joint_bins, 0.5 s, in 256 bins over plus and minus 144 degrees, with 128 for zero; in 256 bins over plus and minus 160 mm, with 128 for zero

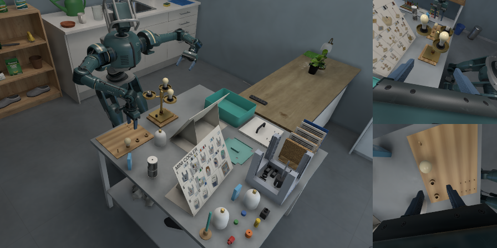R joints 103 50 -115 85 100 -77 -54, 511 -319 153, -2 0 -100, -100 6 2, 56. L joints 67 87 -60 111 -41 67 -62, 394 263 309, 14 -81 -57, -99 -17 0, 99. Torso joints 368. Base. Camera 1527 -1063 1193, -48 61 -63, 74 67 8

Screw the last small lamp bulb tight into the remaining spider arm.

122 129 129 120 128 131 109 130 128 128 128 128 128 128 128 230 128 128 128 128
